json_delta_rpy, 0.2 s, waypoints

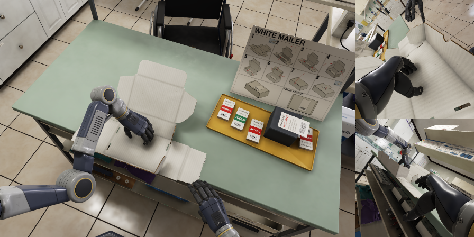R 411 -280 868, 45 54 -71, 46 54 71, 96, tips 15 -10 123, 21 105 124, 3 101 126, -13 103 123, -30 98 106. L 546 15 867, 1 0 -100, -1 100 0, 52, tips 15 -14 125, 21 -81 125, 4 -81 125, -12 -81 122, -28 -83 109. Base. Camera 159 -271 1753, 51 17 -84, 37 -93 4

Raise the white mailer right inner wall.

{"right": {"position": {"x": -0.6, "y": 0.1, "z": 0.8}, "rotation": {"roll": -0.5, "pitch": -0.2, "yaw": 0.4}, "thumb": {"thumb_x": -0.4, "thumb_y": 0.0, "thumb_z": 0.0}, "index": {"index_x": 0.0, "index_y": -1.4, "index_z": 0.5}, "middle": {"middle_x": 1.3, "middle_y": 2.7, "middle_z": -0.2}, "ring": {"ring_x": 0.1, "ring_y": 3.2, "ring_z": -1.0}, "little": {"little_x": 1.4, "little_y": 5.0, "little_z": -2.4}}, "left": {"position": {"x": -2.4, "y": 0.6, "z": -10.1}, "rotation": {"roll": -0.4, "pitch": 0.7, "yaw": 0.4}, "grip": 0.57, "thumb": {"thumb_x": 3.0, "thumb_y": 1.0, "thumb_z": 0.0}, "index": {"index_x": -0.3, "index_y": -2.1, "index_z": 0.2}, "middle": {"middle_x": 0.0, "middle_y": -0.1, "middle_z": 0.0}, "ring": {"ring_x": 0.0, "ring_y": 0.2, "ring_z": 0.0}}, "base": {"forward": -0.1, "left": -0.2, "turn_left": 0.0}}
